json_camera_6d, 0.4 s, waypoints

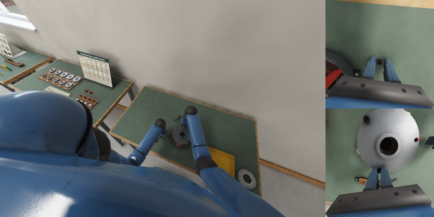R 178 148 870, 0 58 82, -100 7 -5, 12. L -17 231 906, 0 58 82, -86 -41 29, 26. Base. Camera 1759, 0 -58 -82
{"right": {"position": [0.178, 0.148, 0.870], "rotation": [0.084, 0.814, -0.575, -0.996, 0.067, -0.051], "gripper": 0.012}, "left": {"position": [-0.017, 0.231, 0.906], "rotation": [-0.504, 0.704, -0.500, -0.864, -0.413, 0.289], "gripper": 0.026}, "base": [0.000, 0.000, 0.000]}

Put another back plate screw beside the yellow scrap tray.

{"right": {"position": [0.178, 0.142, 0.862], "rotation": [0.084, 0.814, -0.575, -0.996, 0.066, -0.052], "gripper": 0.000}, "left": {"position": [-0.017, 0.231, 0.906], "rotation": [-0.504, 0.704, -0.500, -0.864, -0.413, 0.289], "gripper": 0.026}, "base": [0.000, 0.000, 0.001]}
